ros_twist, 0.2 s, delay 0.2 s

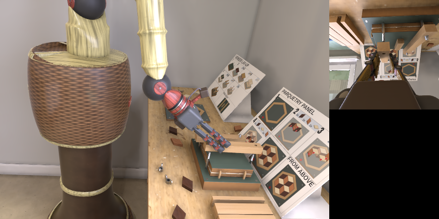R 531 -283 150, 78 6 -62, -8 100 -1, 29. Base. Camera 326 -933 556, 3 90 -43, 99 2 10

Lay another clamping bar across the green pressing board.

twist: {linear: {x: 0.006, y: -0.003, z: -0.022}, angular: {x: 0.06, y: -0.03, z: 0.00}}
gripper: {position: 0.000}
cmd_vel: {linear: {x: 0.000, y: 0.000}, angular: {z: 0.00}}
